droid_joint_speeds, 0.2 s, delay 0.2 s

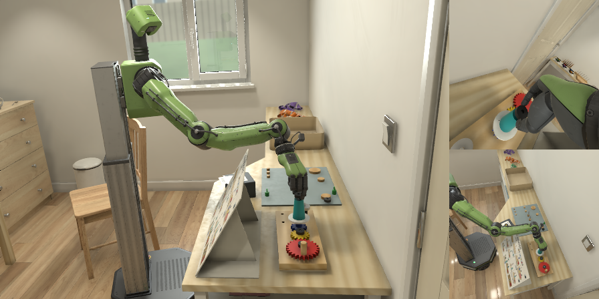R joints 39 44 54 -80 61, 526 -649 172, 2 -4 -100, 9 -100 4, 19, tips 12 23 125, 17 68 125, 6 45 69, -11 41 61. Torso joints 744. Base. Camera 119 -1747 737, 14 93 -32, 98 -17 -6

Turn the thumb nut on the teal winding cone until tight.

[0.00, 0.00, 0.00, 0.00, 0.00, 0.98, 0.021, 0.029, -0.004, -0.016, -0.025, -0.009, 0.000, 0.000, 0.000, 0.000, 0.000, 0.000, 0.000, 0.000, 0.000, 0.00]
